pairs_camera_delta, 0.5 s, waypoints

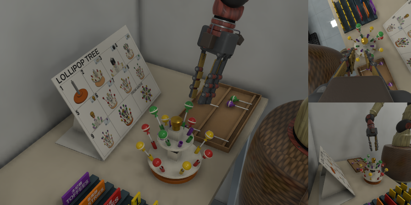R 125 -24 941, -27 92 28, -63 -39 68, 32. Base. Camera 788, 0 -81 -59

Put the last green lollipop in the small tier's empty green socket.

position x=+104 y=-50 z=+136 rotation rx=-0.8 ry=+33.6 rz=-2.4
